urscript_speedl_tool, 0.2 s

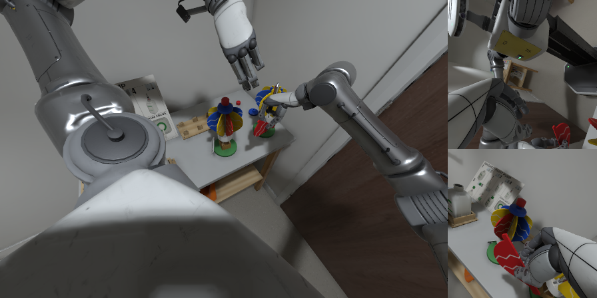R 159 397 398, -14 98 -11, -70 -2 72, 0, tips 17 44 134, 25 60 135, 6 58 133, -11 43 71. L 62 201 362, 49 87 10, -15 -3 99, 19, tips 16 -33 134, 25 -68 135, 6 -68 135, -11 -43 71. Base. Head 43 54. Camera 1361, 0 81 59, 100 0 0

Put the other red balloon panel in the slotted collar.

speedl(in_tool([0.066, 0.005, -0.098, -0.36, 1.13, 0.72]), a=5) # right
rq_move(255) # right
set_thumb([0.000, 0.000, 0.000]) # right
set_index([0.000, 0.000, 0.000]) # right
set_middle([0.000, 0.000, 0.000]) # right
set_ring([0.000, 0.000, 0.000]) # right
speedl(in_tool([0.000, 0.000, 0.000, 0.00, 0.00, 0.00]), a=5) # left
rq_move(208) # left
set_thumb([0.000, 0.000, 0.000]) # left
set_index([0.000, 0.000, 0.000]) # left
set_middle([0.000, 0.000, 0.000]) # left
set_ring([0.000, 0.000, 0.000]) # left
set_base([0.000, 0.000, 0.00])
set_head([0.00, 0.00])
